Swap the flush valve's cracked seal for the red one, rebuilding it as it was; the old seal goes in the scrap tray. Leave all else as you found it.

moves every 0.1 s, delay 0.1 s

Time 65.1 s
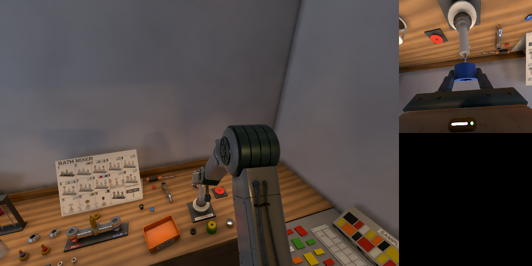C527 R504650425487568572402500482051e525546324

R533501501500506500500
R541520502500507500500
R543533502500507500500
R539542501500507500500
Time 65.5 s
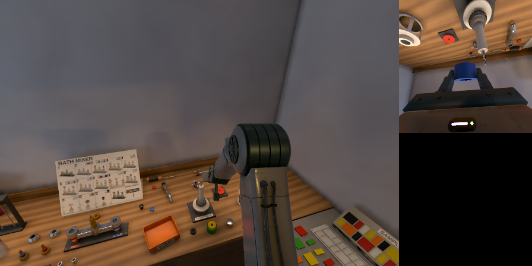C527 R520656425494569573400500492051e532548327

R534547501500506500500
R527551501501505500500
R522553501501505500500
R517554500500503500500
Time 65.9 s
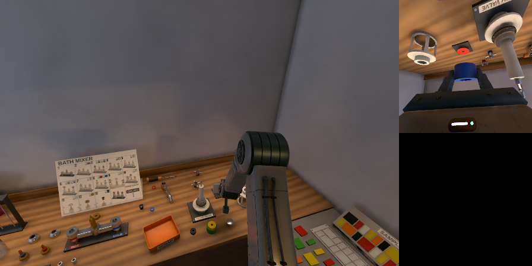C527 R532677426500568573400500500051e538561340

R512555500500502500500
R508553500500502500500
R505550499
R502538499e507531516
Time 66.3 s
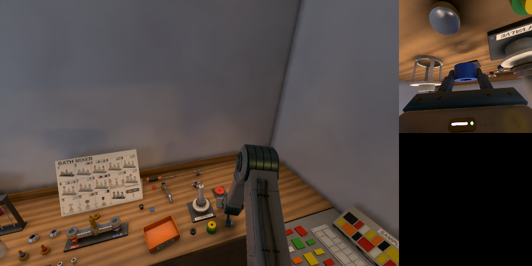C527 R536699426502568573400500502051e541578352

R501527499
R500515500
R500508500
R500503500
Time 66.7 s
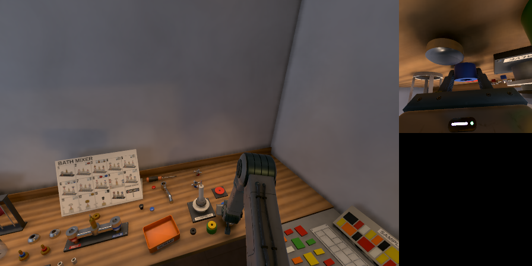C527 R537707426502568573400500502051e542584355

hold
R500502500
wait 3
R500501500500500500519
hold
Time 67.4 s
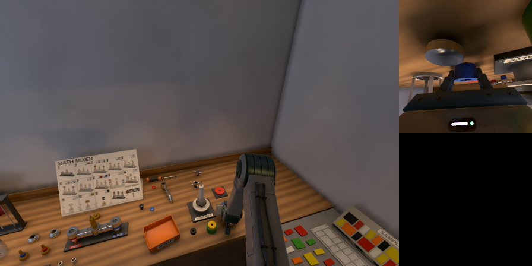C527 R537707426502568573400500502059e542584355

hold
hold
R500500499
R500493492
R498485483500500500506
